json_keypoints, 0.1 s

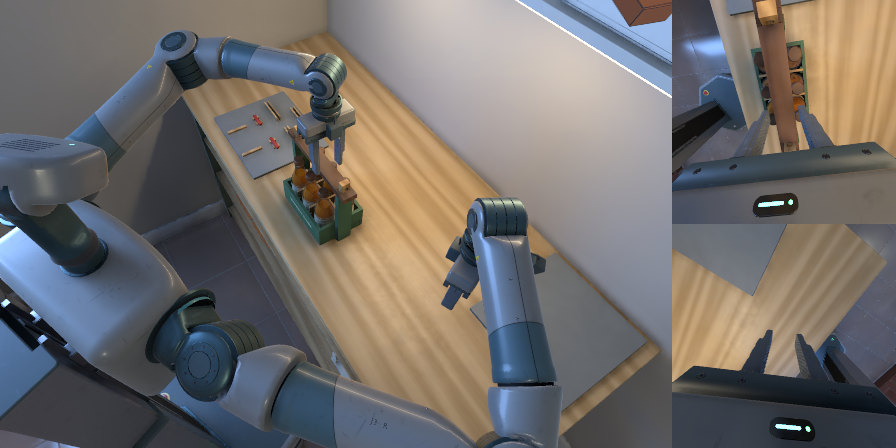R 451 -483 258, 0 0 -100, -100 0 0, 42. L 593 -60 240, 0 0 -100, 92 -38 0, 54. Base. Camera 23 -493 1034, 45 32 -83, 58 -81 0
{"right": {"points": [451.4, -483.8, 378.2, 482.3, -483.2, 258.1, 420.0, -483.3, 258.2]}, "left": {"points": [593.9, -59.6, 360.2, 627.7, -74.2, 240.1, 559.2, -45.7, 240.3]}, "base": [0.0, 0.0, 0.000]}

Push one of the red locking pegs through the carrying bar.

{"right": {"points": [451.2, -483.4, 378.4, 482.2, -482.8, 258.3, 419.9, -482.9, 258.4]}, "left": {"points": [591.9, -34.6, 384.2, 625.7, -49.0, 264.1, 557.2, -20.6, 264.4]}, "base": [0.1, 0.1, 0.000]}
